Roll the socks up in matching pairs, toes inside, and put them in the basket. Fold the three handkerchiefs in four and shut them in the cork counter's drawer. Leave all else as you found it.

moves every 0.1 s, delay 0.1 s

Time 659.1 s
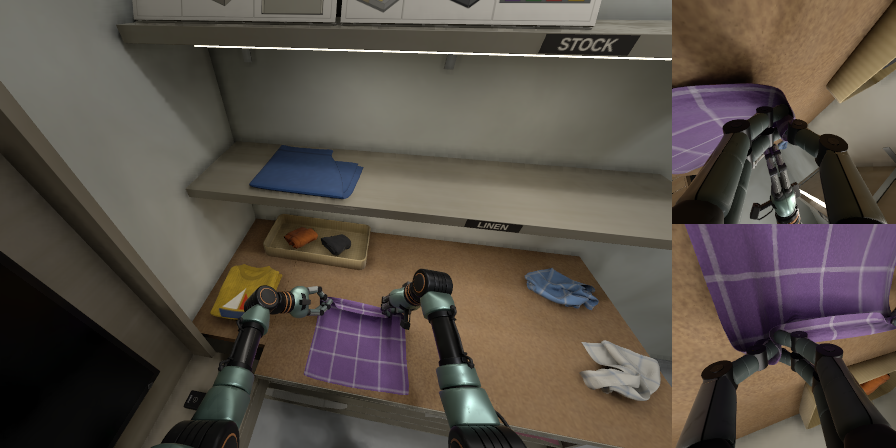C542 R540685356472593524406468511000t500486643i512497645m488497645e556632262 L491686365569561539500446584000t500501644i512497648m488499646e446631264 E500542

R504501517504500497500 L502500517501497501500
R503501516504500497500 L502500516500497502500
R503500516504501497500 L502500516501497502500
R504500515504501497500 L502500516501497501500
R504500516504500497500 L502501516501497501500
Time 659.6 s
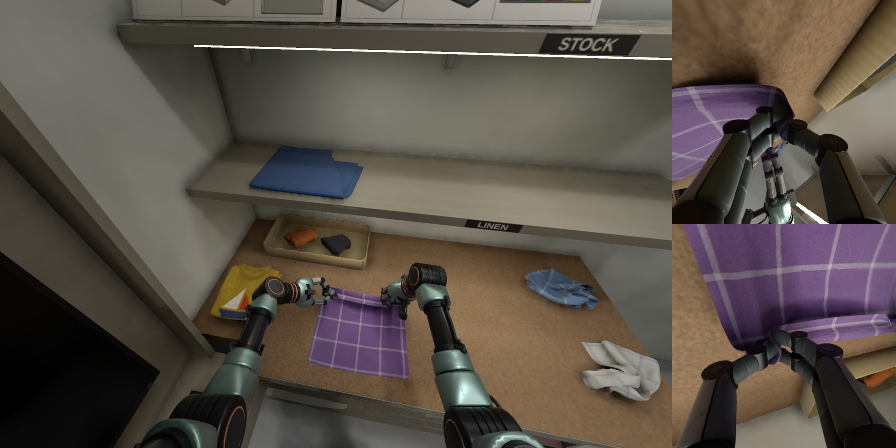C542 R542686366477592530404472510000t500486643i512497645m488497645e556630267 L493687374566561543498445583000t500501644i512497648m488499646e448628272 E500542

R503500515503500497500 L501500516501497501500
R502500509502500497500 L500500510
hold
hold
hold
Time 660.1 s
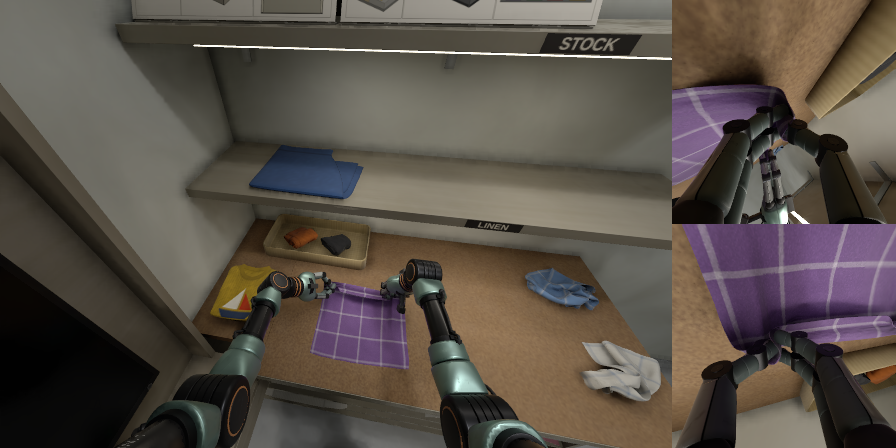C542 R542687371480592534403476509000t500486643i512497645m488497645e555628271 L494687379565562545496444583000t500501644i512497648m488499646e449624278 E500542

R501499498500501500500
hold
R501498496499500500500 L498498496500501501500
R500496490498500501500 L497496490502504502500
R499495485497500501500 L496494485503506502500
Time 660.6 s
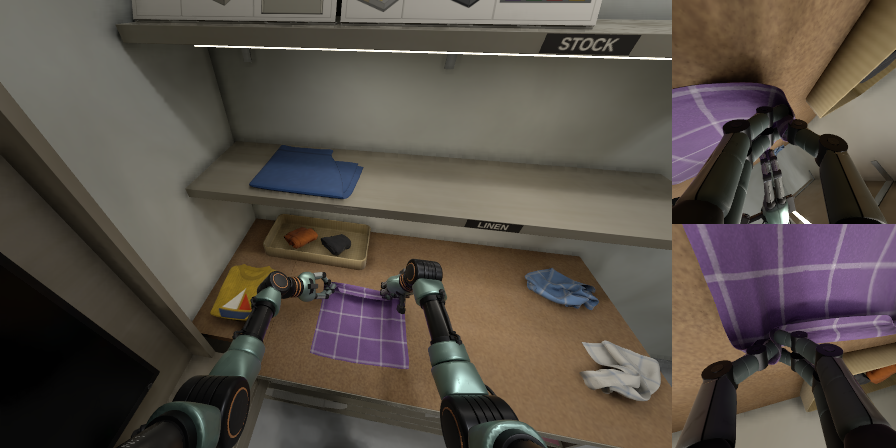C542 R542686369479592533404475510000t500486643i512497645m488497645e555629270 L494687378565562544499443582000t500501644i512497648m488499646e449625276 E500542

R498494483496500501500 L495494483503508503500
R498494483496500501500 L495494483503508503500
R498495484496500502500 L496494485503508503500
R498495484496500502500 L496494484503508503500
R499494485496500501500 L496494484504508503500
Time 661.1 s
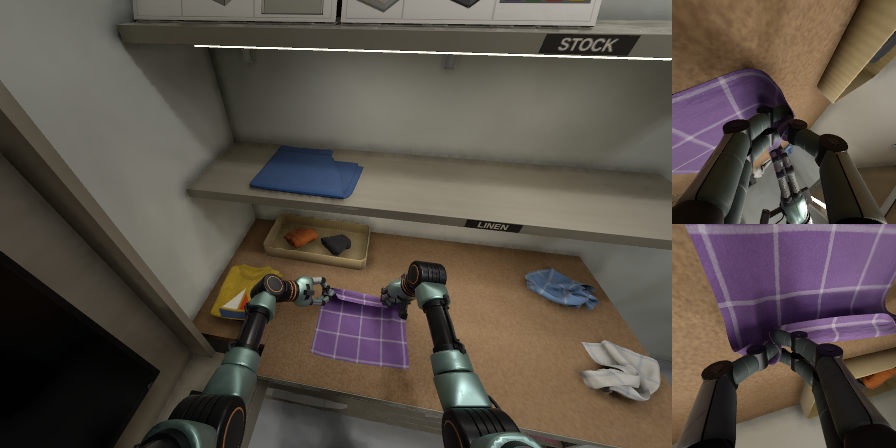C542 R541684363477593527404473511000t500486643i512497645m488497645e555630267 L493684372567563539511440579000t500501644i512497648m488499646e448628272 E500542

R498494484496500501500 L496494483504508503500
R498495483496500502500 L495494484503508503500
R498495483496500502500 L495494484503508502500
R498494484496500501500 L496494484503508502500
R498496484495499501500 L496496484503508503500
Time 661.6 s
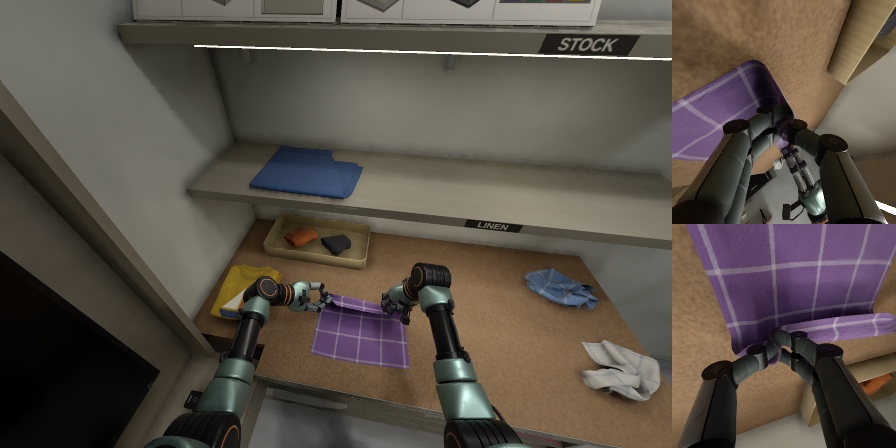C542 R540682355474594521405471513000t500486643i512497645m488497645e555632264 L491682364570564533525436573000t500501644i512497648m488499646e447631266 E500542

R498500484495499501500 L496499485504508503500
R498503484496500501500 L496502484504509503500
R498504484496501501500 L497503484504509504500
R498504484496500500500 L497503484503509504500
R498503484496500500500 L497503484503509503500
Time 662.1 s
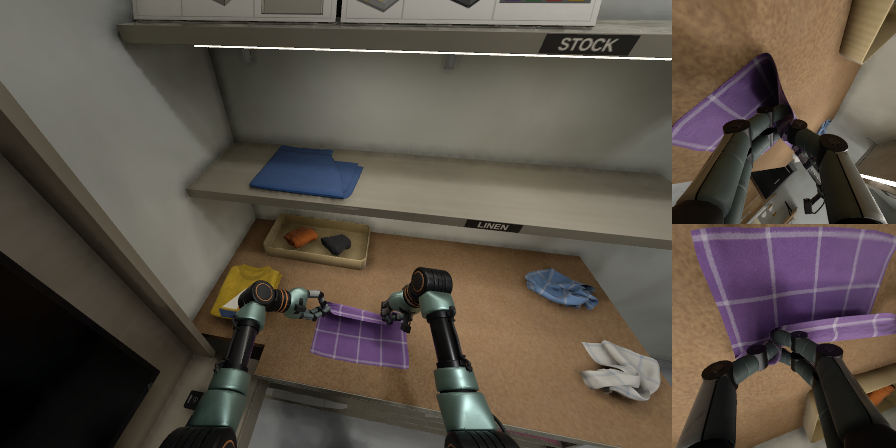C542 R539683348473595514406471515000t500486643i512497645m488497645e554633260 L490682356570566527538433564000t500501644i512497648m488499646e446632262 E500542

R498503485496500501500 L496503485504509503500
R498504485496500501500 L496504485504509504500
R498504485496500500500 L496503485503509504500
R498504485496500500500 L497503485503509503500
R498504486497500501500 L497503486503509503500
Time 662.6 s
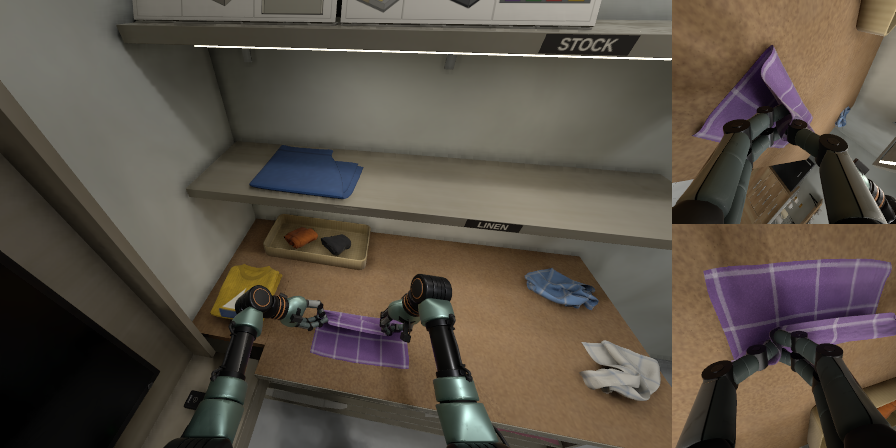C542 R537685340472596507406471517000t500486643i512497645m488497645e554634257 L488685349570569519552433553000t500501644i512497648m488499646e445633259 E500542

R499505489498500500500 L497504489503508503500
R499505491 L497505491503507502500
R499506492 L497506492503507502500
R499506492 L498506492503507502500
R499507492 L498505492502507502500
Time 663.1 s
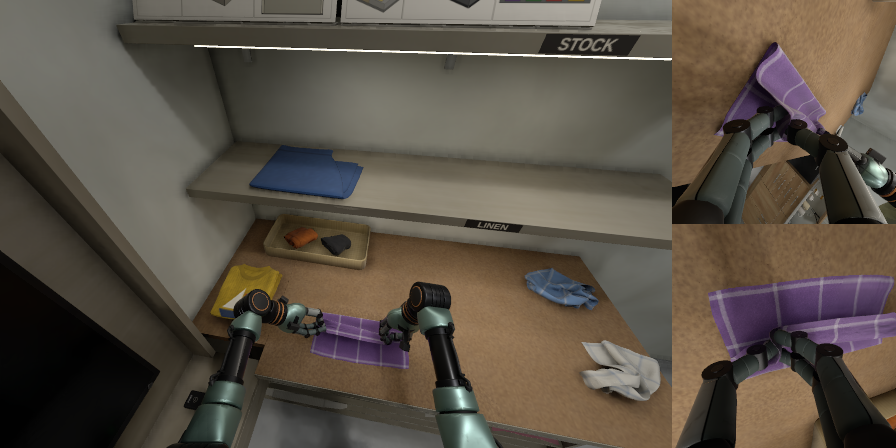C542 R536689335472596505406471518000t500486643i512497645m488497645e553635253 L487688344569571514561432541000t500501644i512497648m488499646e445634257 E500542

R499506492500500499500 L498505491502507502500
R499506492 L498505492503507503500
R499506492 L498506492503507503500
R499507492 L498505492502507502500
R500506493 L498505493502506502500
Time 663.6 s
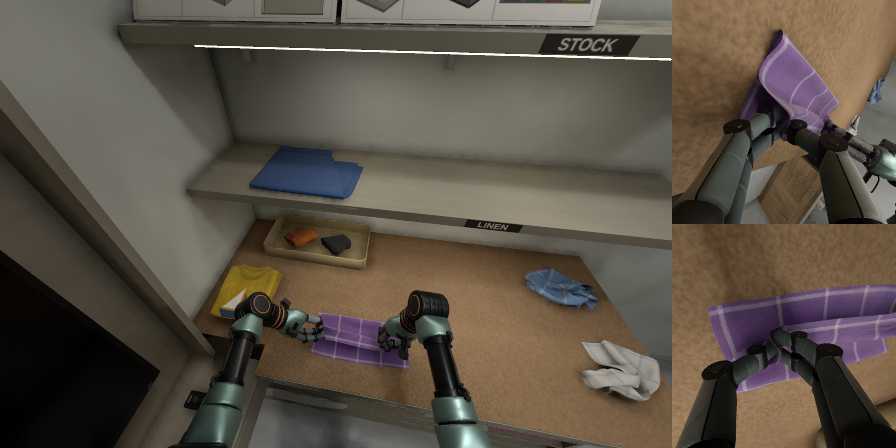C542 R535692332472596505406472518000t500486643i512497645m488497645e552635249 L487691340568573508568433530000t500501644i512497648m488499646e445634257 E500542

R500505494500500499500 L498504495
R500505496 L499503496501502501500
R500505497i500485491 L498503496501503501500
R500504497500500499500 L498503497501503501500
R500504496 L498504497501502501500
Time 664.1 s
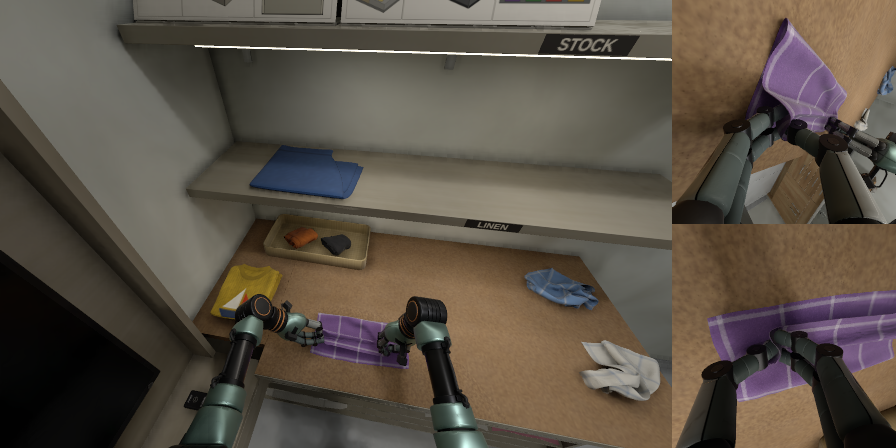C542 R535695330473596505405473518000t500486643i512497645m488497645e551635248 L486693338567574506571434525000t500501644i512497648m488499646e445634257 E500542

R500505496 L499503497501502501500
R501505496500500499500 L499503497501502501500
R501504497 L499502498
Rt500519491
hold
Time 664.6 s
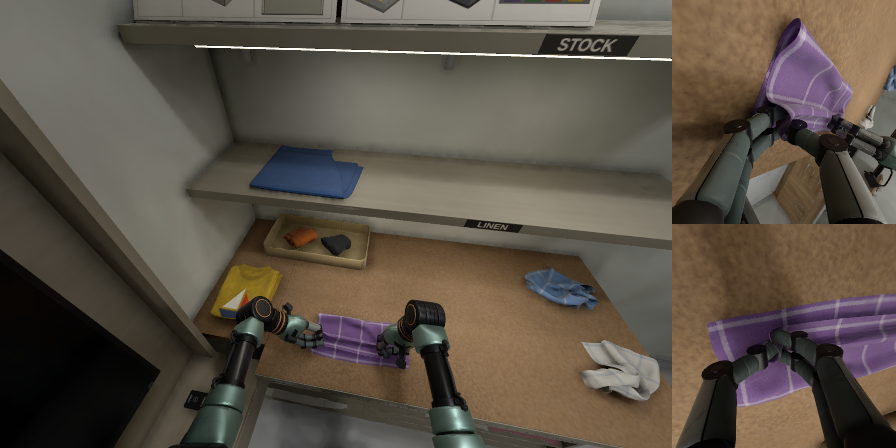C542 R535697330474597505405474518000t500486643i512497645m488497645e550636247 L486695338567574505572434523000t500501644i512497648m488499646e445634257 E500542

hold
R501502497499499499500 L499499499
R502503497
R502503498499500498500
R502503498
R503502498500500498500
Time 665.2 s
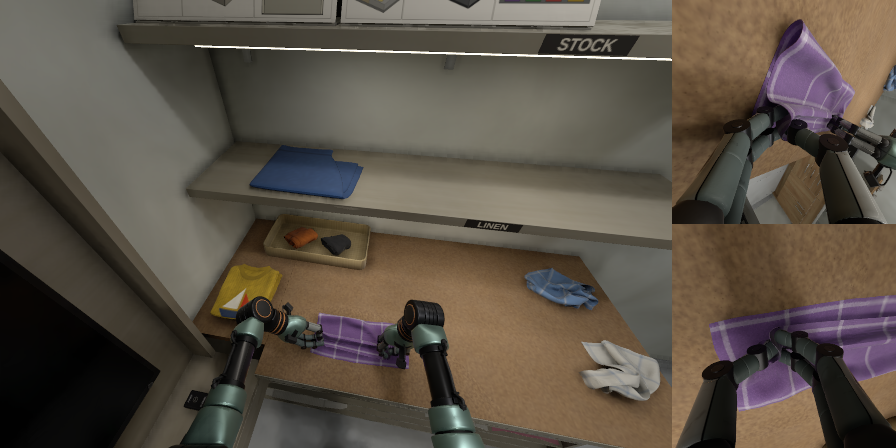C542 R536697329476597504405476518000t500486643i512498645m488497645e550635247 L486695338567574505572434523000t500501644i512497648m488499646e445634257 E500542

R504502498500500498500
hold
hold
R502502498499500499500
Rt500517492i500487492m500487492 L498499500500501500500t500480488i500520488m500516491
R504501498499500498500t500505497i500503498m500503498 L497498500t500493494i500508493m500505495
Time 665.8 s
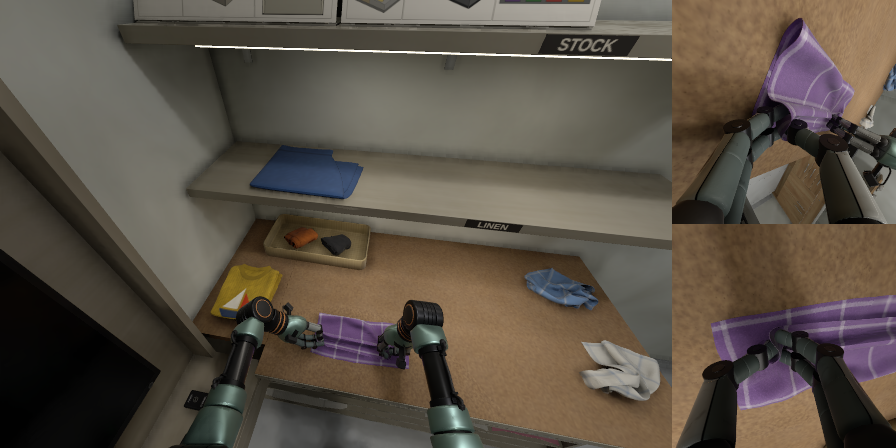C542 R536698329478597504404477518000t500486643i512498645m488497645e550635248 L487695338567574505572434523000t500501644i512497648m488499646e445634257 E500542

R505501498t500490501i500522502m500518501 Lt500509500i500493497m500491499
R505501498499500498500t500483502i500527502m500531502 L497498499t500516502i500487499m500486501
R504500498500500497500t500481503i500525501m500530502 L497498499t500519503i500486500m500484502
R503500498500500497500t500481503i500515500 L499498499t500518503i500489500m500485502
R503502498499500498500t500483503i500506500m500507500 L499497499t500506501i500496500m500495501
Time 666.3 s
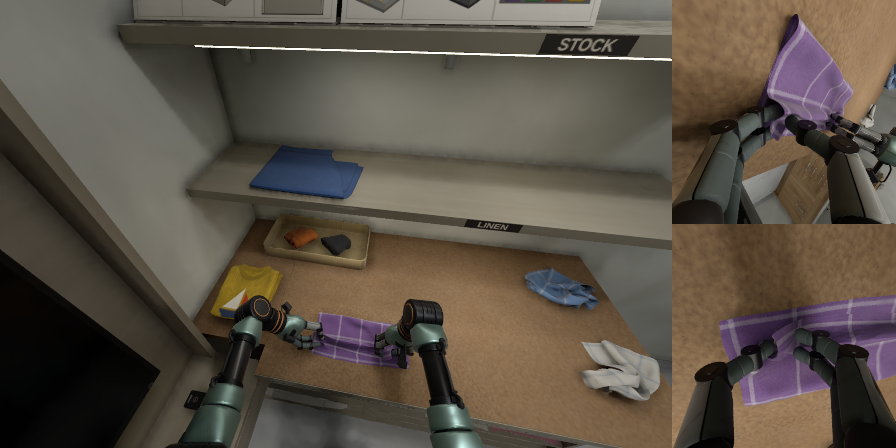C542 R538698329481598504404480518027t500479643i512523647m488523647e549635248 L485695338567574504572434522009t500513645i512487646m488488646e444634257 E500542

R504502498499500498500t500485503 Lt500499500m500499500
R505503498t500486503 L498498500i500502500m500503499
R505503497500500499500t500487502m500499500 L496498500t500493498i500505499m500506498
R505503497499500498500t500487502 L494498500t500489496i500509497m500509497
R505503497 L493498500t500492497i500507498m500507498
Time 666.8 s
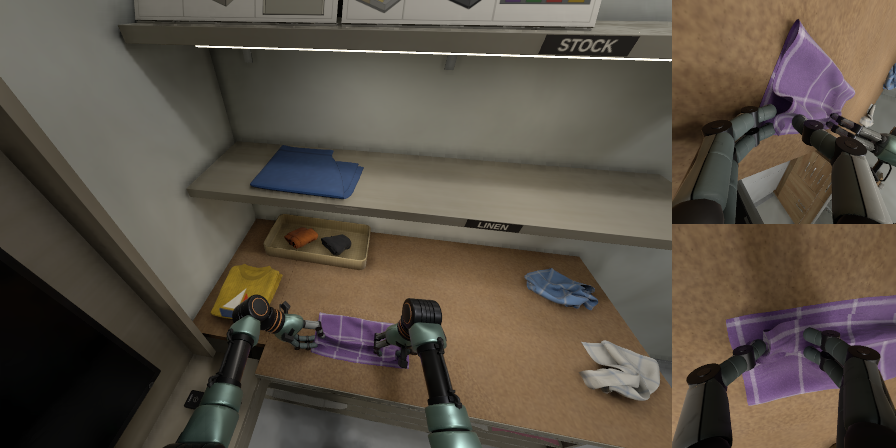C542 R539697329484599503403484518042t500470645i512529647m488530647e549635248 L484694338567574504572434522015t500517645i512484646m488484646e443634258 E500542

R504503498499500499500t500491502 L493498501t500497499i500503499m500503499
R505503497500500499500t500501500i500497499m500497499 L493498501t500508503i500494502m500494502
R505503497500500499500t500507499i500494499m500495499 L494499500t500508503
R505503497499500499500t500508499i500493499m500494499 L494498500
R504502498499500499500 L493498500m500498501
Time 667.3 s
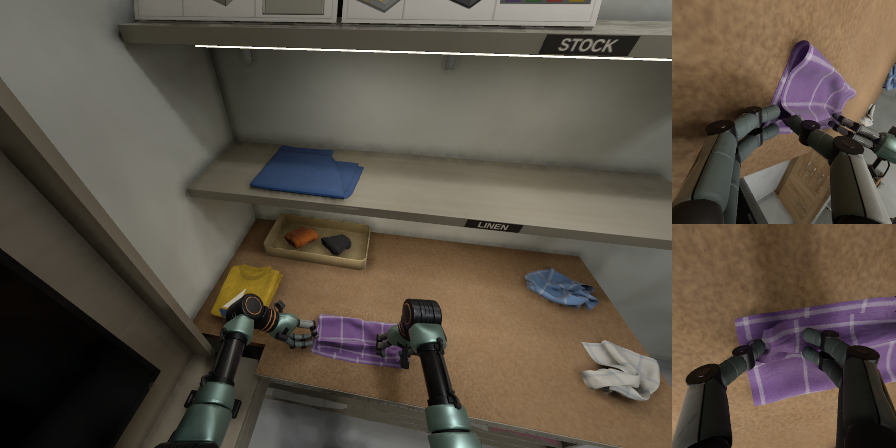C542 R542697328488599502402488518036t500473644i512526646m488526646e549635248 L480694338567574504572434522013t500516645i512485646m488485646e440634258 E500542

R502501498500500499500t500501501 L492498500
R501500498500500499500m500498500 L493499500
hold
Rm500499501
Rt500498501i500500501
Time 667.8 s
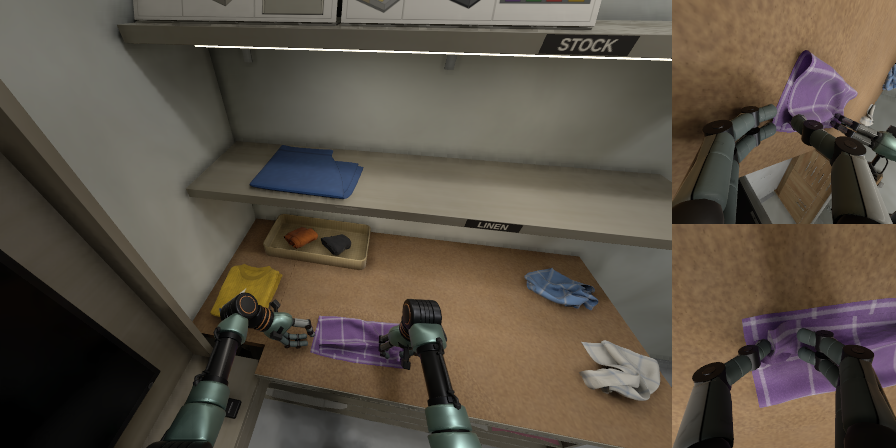C542 R543698328490599502402490518028t500477644i512522646m488523646e549635247 L477693339567574504572434522016t500517645i512484646m488484647e438634258 E500542

hold
hold
R502496498 L499495498503503501500
R504489496500500501500i500499500 L497490497507506502500
R506484495501500502500 L496487495510509502500
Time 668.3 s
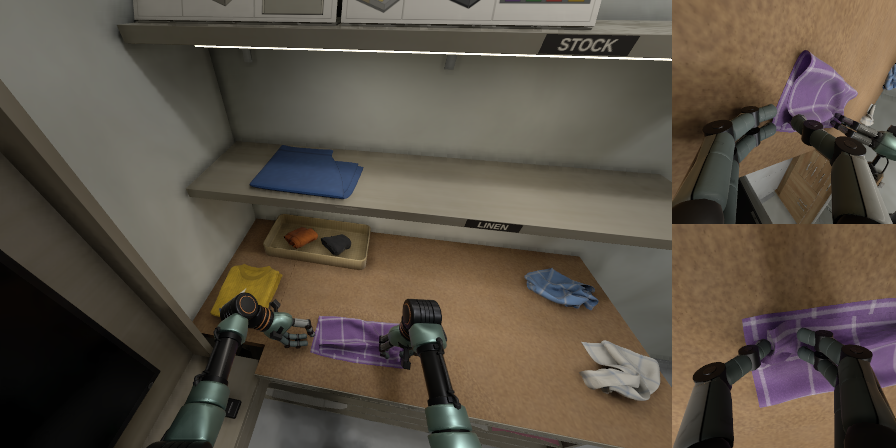C542 R543697328490599501402490518030t500476645i512522647m488523647e550635247 L477692338566575505573434518016t500517645i512484646m488484647e438634257 E500542

R505482495t500495501i500507500m500506500 L495486495510510502500
R505482495500500502500t500494500 L495486495510510502500
R505482496500500502500 L495487496510510502500
R506484496500500502500t500498500 L495487496510510502500
R505483496 L495486496511510502500
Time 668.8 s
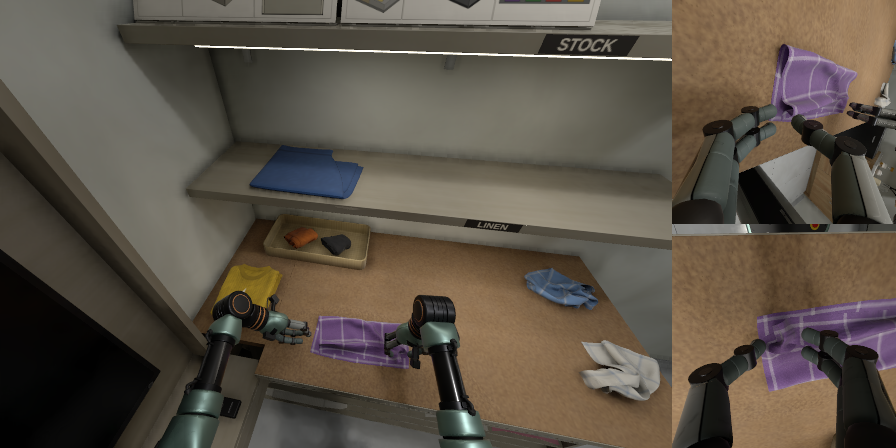C542 R546688326487599502403486518041t500470645i512528647m488528647e553636245 L474685337565576507576436493016t500517645i512484646m488484647e436635253 E500542

R505483495500500502500 L496487496511510502500
R505483495 L496487496510510502500
R506483495500500502500 L495487496510509502500
R506483496 L495487496510509502500
R504488497500500501500 L497490496507507501500
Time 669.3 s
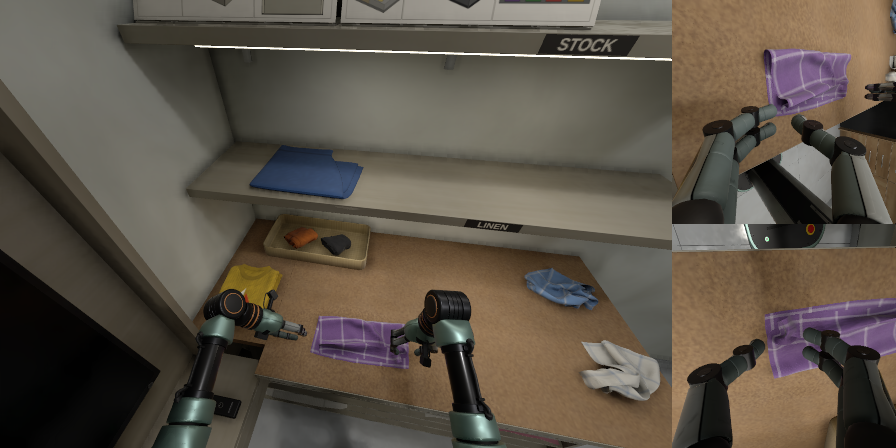C542 R548679324483599503403483518042t500470645i512529647m488529647e558636244 L471679335563577511575442468016t500517645i512484646m488484647e434635249 E500542

R501494498
hold
L500499500500500500500
hold
L500499499 B500496499
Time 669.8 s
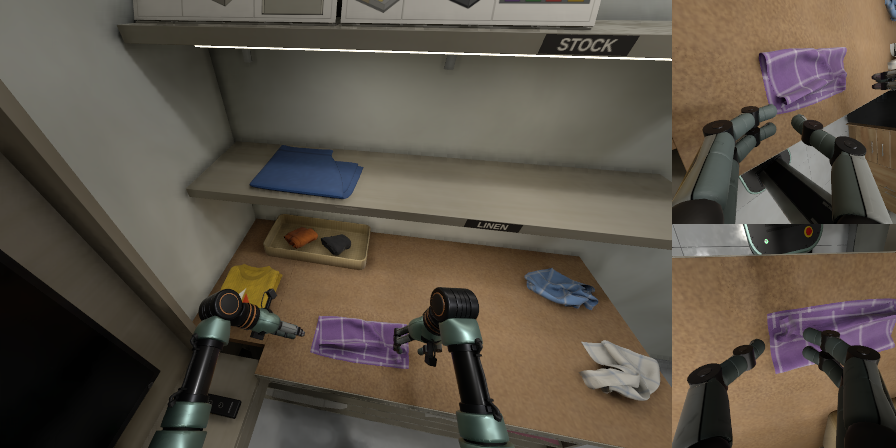C542 R549677323483598503403483518042t500470645i512529647m488529647e559636244 L471677335563577511574445462016t500517645i512484646m488484647e433635249 E500542

B499488496
B498476493
R504500499 B497464490
B497453487
B496445484
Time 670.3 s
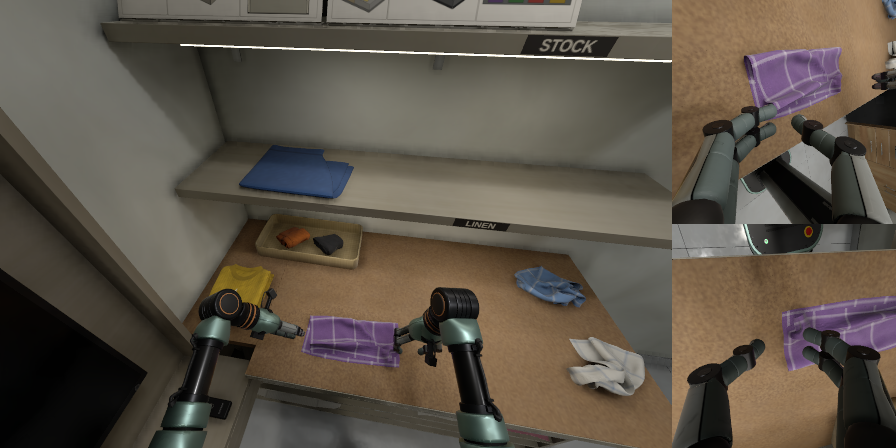C542 R550677323483599503403483518042t500470645i512529647m488529647e561636244 L472677335564576511574444462016t500517645i512484646m488484647e436636248 E500542

B495440482
B494436481
B494431480
B494431480
B494434481
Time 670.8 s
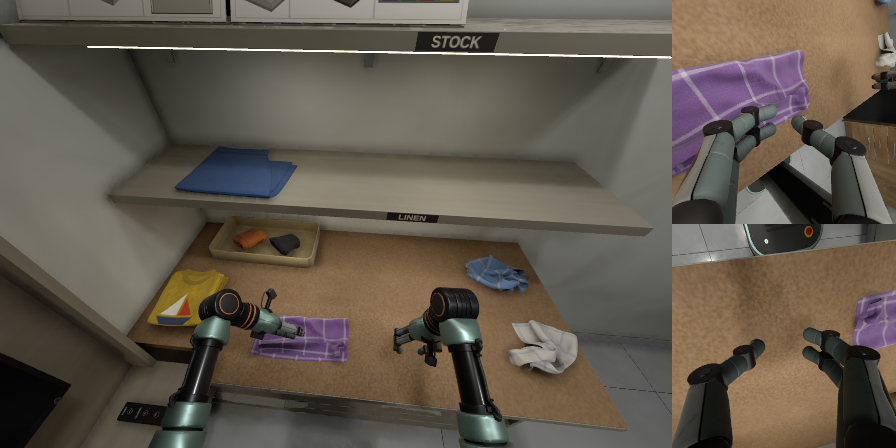C542 R550677323483599503403483518042t500470645i512529647m488529647e560636244 L471677335563577511574444462016t500517645i512484646m488484647e434635248 E500542

B495437481
B496443483
B496450485
B496459488
B497470491
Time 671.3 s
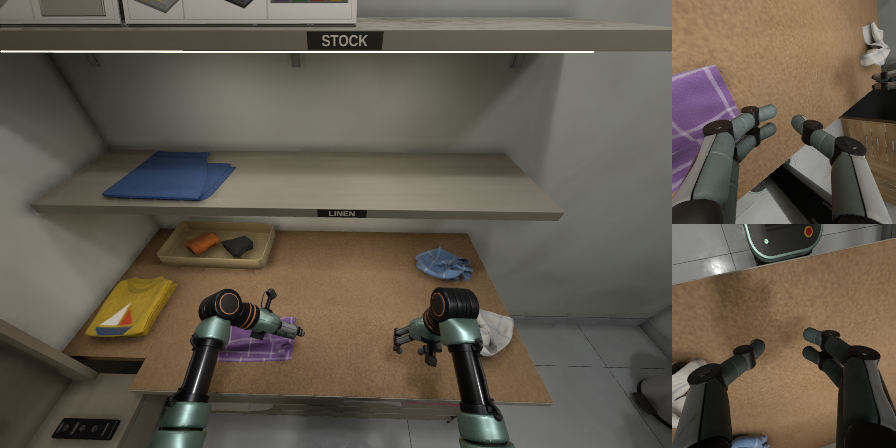C542 R548677323482598503403482518042t500470645i512529647m488529647e558636244 L470677335563577511574445462016t500517645i512484646m488484647e432635248 E500542

B499480494
hold
hold
hold
hold
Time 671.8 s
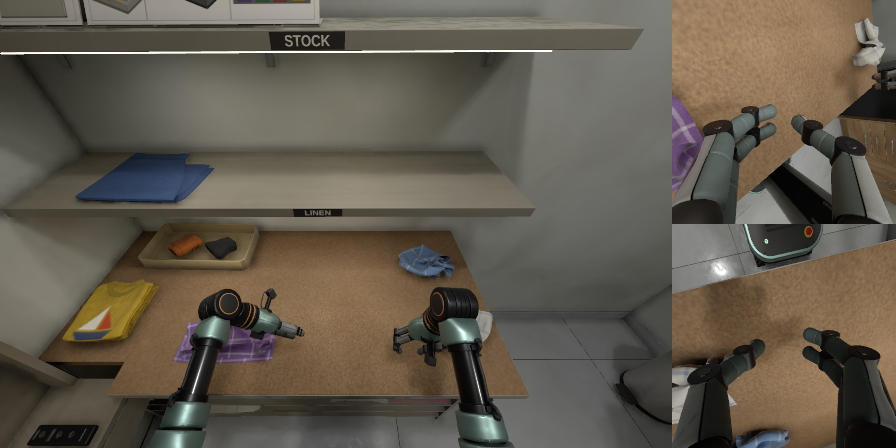C542 R548677323483598503403482518042t500470645i512529647m488529647e557636244 L470677335563577511574445462016t500517645i512484646m488484647e432635249 E500542

hold
hold
hold
hold
hold
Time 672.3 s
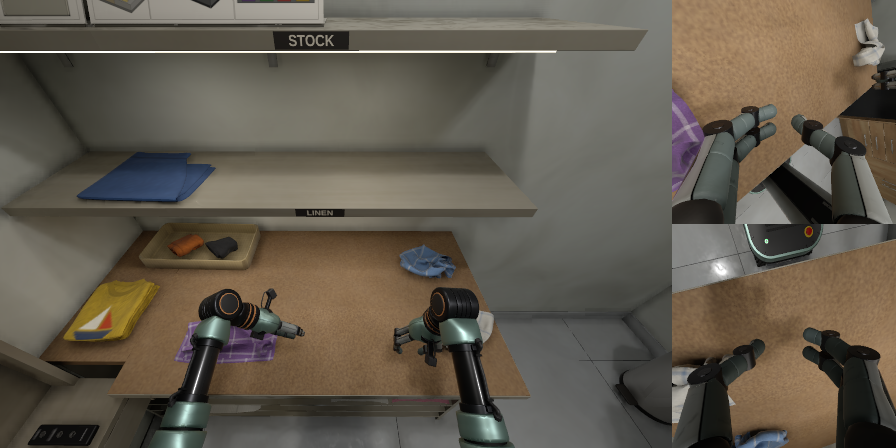C542 R549677323483598503403483518042t500470645i512529647m488529647e558636244 L470677335563577511574445462016t500517645i512484646m488484647e433635249 E500542

E497501
E481508
E452522
E423536
E405544
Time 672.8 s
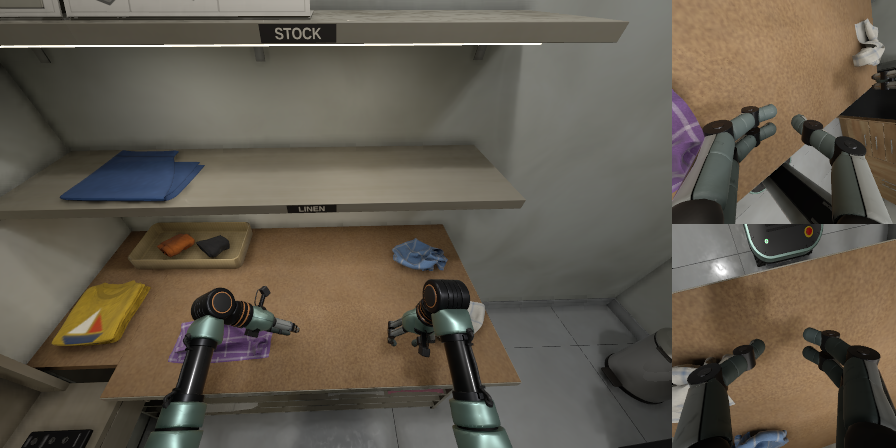C544 R543677327483598501402483511042t500470645i512529647m488529647e558636248 L464677333562577515576444467016t500517645i512484646m488484647e432635245 E496544

E409542
E433531
hold
hold
hold
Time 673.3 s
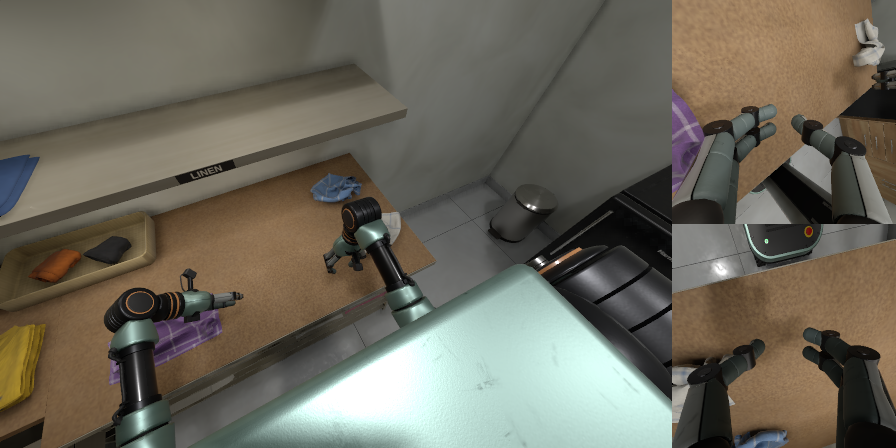C554 R502674339484598494406483471042t500470645i512529647m488529647e547633273 L427674313551577539583445500016t500517645i512484646m488484647e433632220 E473555

hold
hold
hold
R502499502500508499500
R504499505499516498500
R505499506499519498500
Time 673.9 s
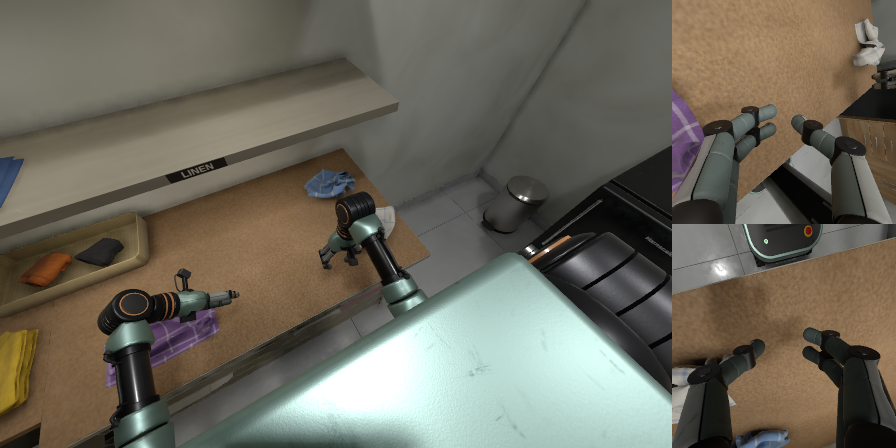C555 R500673339484599495405483474042t500470645i512529647m488529647e546632274 L426673312550577539583445502016t500517645i512484646m488484647e433632218 E472555

R505499506499519498500
R505499506500519498500
R505499506500519498500
R505499506499519498500
R504499506499519498500
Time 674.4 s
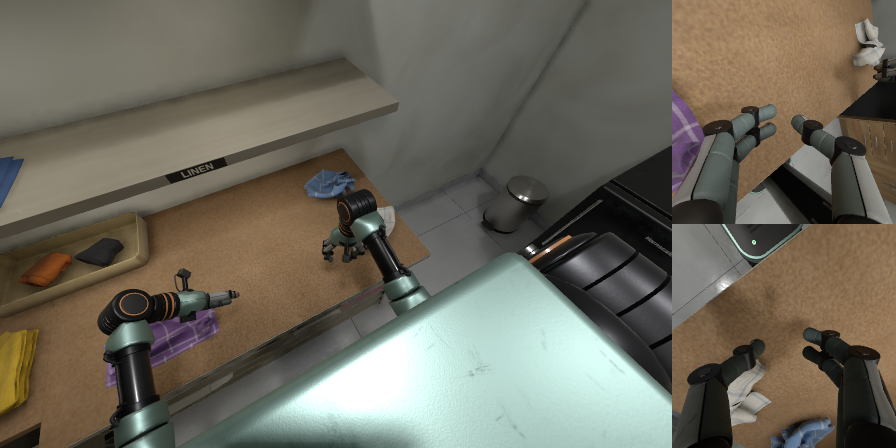C555 R503673343487599498401487508042t500470645i512529647m488529647e548632275 L426673312550577539583445502016t500517645i512484646m488484647e433632218 E472555

R504499506500519498500
R504499506500519498500
R505498506499519498500
R505498506499520497500
R505499506499519497500
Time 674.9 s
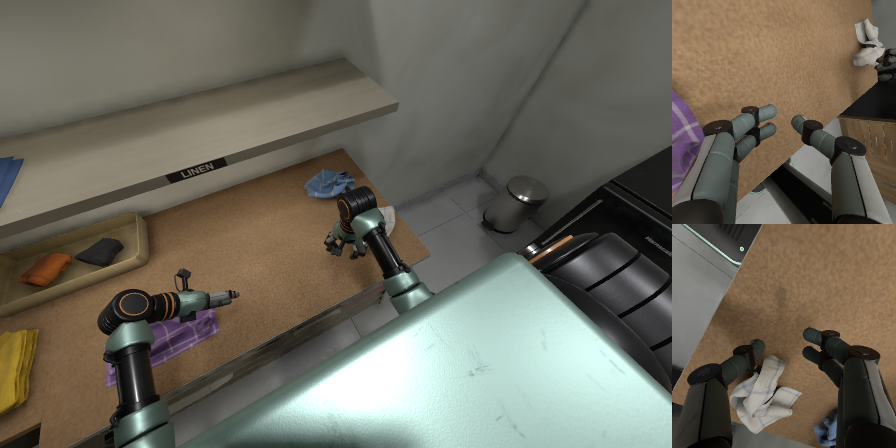C555 R505673347490600501410491542042t500470645i512529647m488529647e548632278 L426673312550577540583445502016t500517645i512484646m488484647e433632218 E472555

R504499506499519498500
R504499506500519498500
R504499506500519498500
R505499506499519498500
R505499506499519498500
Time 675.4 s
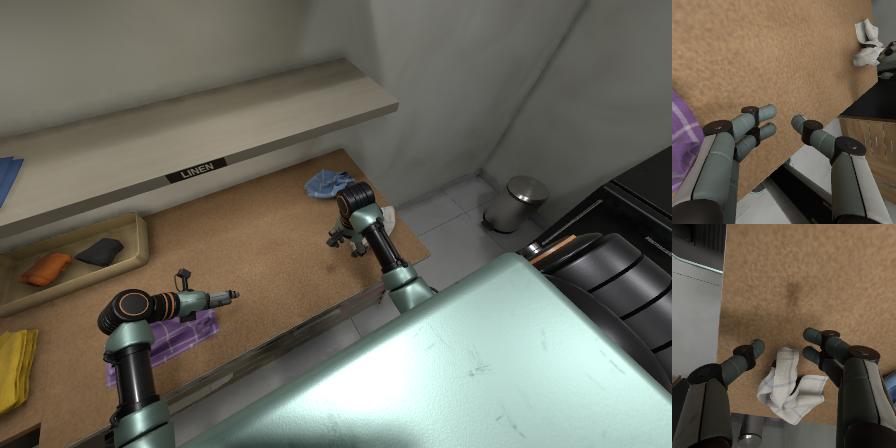C555 R508673351496600502431495573042t500470645i512529647m488529647e547631281 L426673312550577540583445502016t500517645i512484646m488484647e433632218 E472555

R505499506499519498500
R504499506500519498500
R504500506500519498500
R504501505500518499500
R505501505500518500500
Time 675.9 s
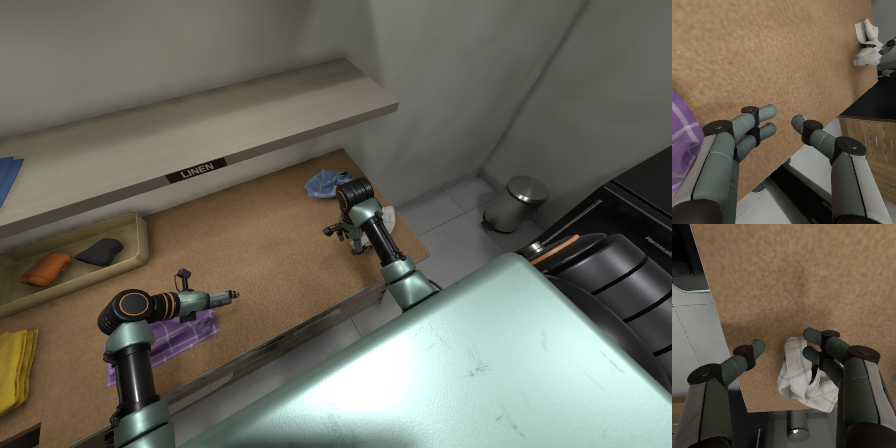C555 R510673354500600502460498592042t500470645i512529647m488529647e547631285 L426673312550577539583445502016t500517645i512484646m488484647e433632218 E472555

R505501504500518500500
R505501504500518500500
R504501504500519500500
R504501505501519500500
R504501505501518500500
